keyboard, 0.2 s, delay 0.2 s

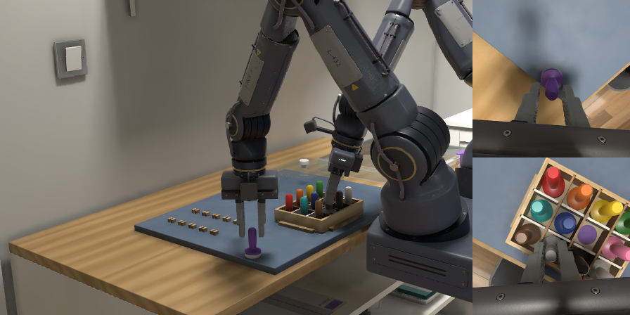R 191 495 1504, -29 96 4, 15 0 99, 16. L 13 503 1331, 0 100 0, 100 0 -8, 28. Base. Camera 575, -1 25 97, 100 4 0

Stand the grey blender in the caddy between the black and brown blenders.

R> s1 x6 L> f1
